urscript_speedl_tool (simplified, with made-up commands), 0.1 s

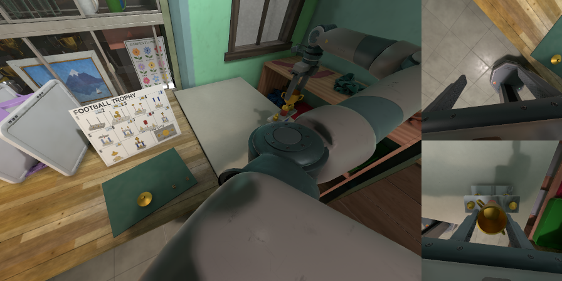R 428 411 656, 0 100 0, 88 0 48, 63. L -503 317 -172, 0 100 0, 23 0 97, 128. Base. Head -55 50. Camera 713, 0 76 65, 100 0 0

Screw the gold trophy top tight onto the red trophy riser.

right: speedl(in_tool([-0.004, -0.002, 0.002, 0.00, 0.01, 2.02]), a=5)
right: rq_move(148)
left: speedl(in_tool([0.000, 0.000, 0.000, 0.00, 0.00, 0.00]), a=5)
left: rq_move(0)
set_base([0.000, 0.000, 0.00])
set_head([0.00, 0.00])
